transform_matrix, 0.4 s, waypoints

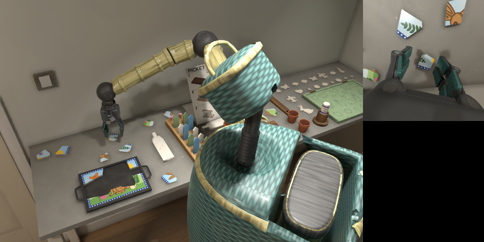R 767 -254 66, -1 0 -100, 86 52 0, 62. Base. Camera -81 582 1057, 38 -68 -63, -87 -48 -1
matrix: -0.517 0.856 -0.007 0.767 0.856 0.517 0.004 -0.254 0.007 -0.004 -1.000 0.066; gripper: 0.062
base: 0.000 0.000 0.000

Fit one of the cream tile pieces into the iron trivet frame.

matrix: -0.471 0.882 0.001 0.790 0.882 0.471 -0.004 -0.267 -0.004 -0.001 -1.000 0.061
